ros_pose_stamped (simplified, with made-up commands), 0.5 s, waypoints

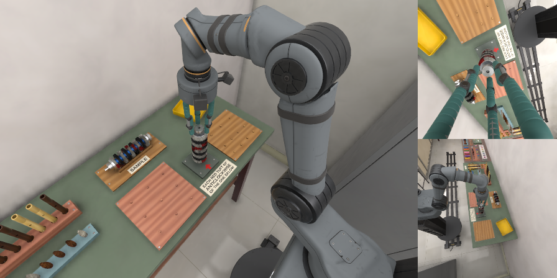R 549 -81 208, 1 -1 -100, -95 -30 0, 39. Base. Camera 252 240 726, 37 -47 -80, -77 -64 2
pose: {position: {x: 0.5487, y: -0.0812, z: 0.2084}, orientation: {x: 0.808, y: -0.590, z: 0.004, w: 0.001}}
gripper: {position: 0.0389}
base: {forward: 0.0000, left: 0.0000, turn_left: 0.000}

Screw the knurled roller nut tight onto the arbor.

pose: {position: {x: 0.5491, y: -0.0810, z: 0.2083}, orientation: {x: 0.868, y: -0.497, z: 0.004, w: 0.000}}
gripper: {position: 0.0249}
base: {forward: 0.0000, left: -0.0001, turn_left: 0.000}
